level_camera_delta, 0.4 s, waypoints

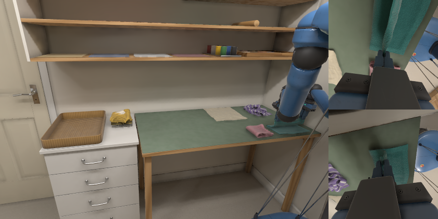R 1033 533 1264, -3 99 11, 21 12 -97, 8. L 823 532 1220, -2 99 11, 21 12 -97, 6. Base. Camera 620, 1 36 93, 100 -2 0

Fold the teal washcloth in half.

R501502497502500501499 L501502497502500501501 B500500500
